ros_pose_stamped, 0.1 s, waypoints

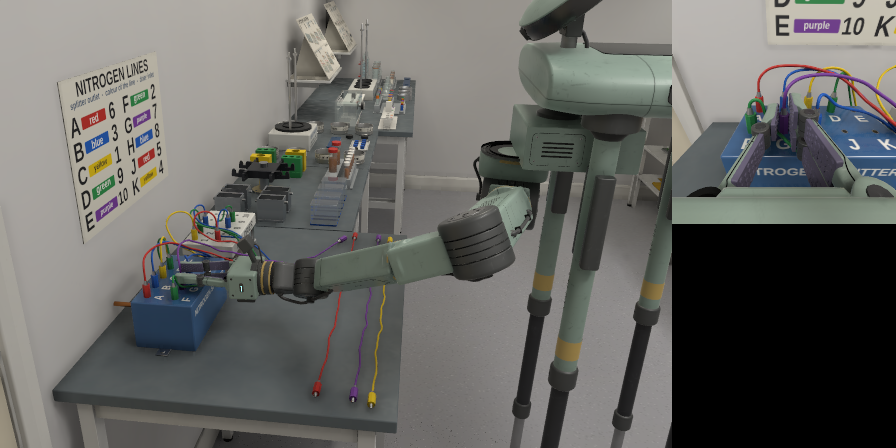R 843 185 889, 100 1 -5, 1 -100 0, 12. Base. Camera 417 1201 1443, 12 -91 -38, -99 -14 1
pose: {position: {x: 0.8432, y: 0.1848, z: 0.8891}, orientation: {x: -0.723, y: -0.004, z: -0.691, w: 0.002}}
gripper: {position: 0.0117}
base: {forward: 0.0000, left: 0.0000, turn_left: 0.000}

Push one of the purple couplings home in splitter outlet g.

pose: {position: {x: 0.8426, y: 0.1847, z: 0.8908}, orientation: {x: -0.726, y: -0.002, z: -0.688, w: 0.002}}
gripper: {position: 0.0219}
base: {forward: 0.0001, left: 0.0006, turn_left: 0.000}
